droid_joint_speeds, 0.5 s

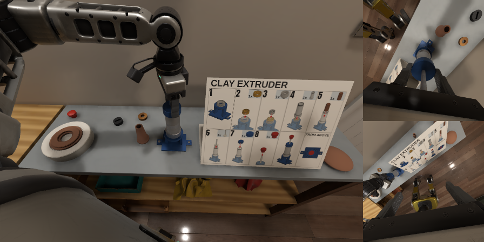R joints 156 9 -129 64 -24 105 -140, 395 -83 538, 0 0 -100, 0 -100 0, 110. L joints 102 51 -101 115 97 -86 -164, 396 194 200, 0 0 -100, 73 68 0, 56. Torso joints 454. Base. Head 24 49. Camera 111 32 504, 60 27 -75, 41 -91 0

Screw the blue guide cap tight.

[0.00, 0.00, 0.00, 0.00, 0.00, 0.00, 0.00, 0.00, 0.00, 0.00, 0.00, 0.00, 0.00, 0.00, 0.00, 0.35, 0.000, 0.000, 0.000, 0.000, 0.00, 0.00]
